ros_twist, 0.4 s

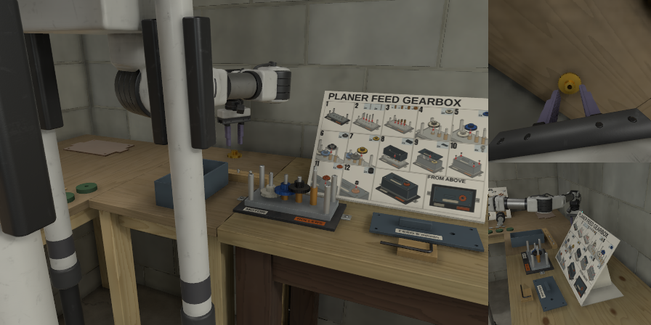R 850 137 56, 0 0 -100, -82 57 0, 37. Base. Camera -321 -452 399, 86 41 -31, 42 -91 -1

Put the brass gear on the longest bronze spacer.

twist: {linear: {x: 0.001, y: 0.001, z: -0.021}, angular: {x: 0.00, y: 0.00, z: 0.00}}
gripper: {position: 0.037}
cmd_vel: {linear: {x: 0.000, y: 0.000}, angular: {z: 0.000}}
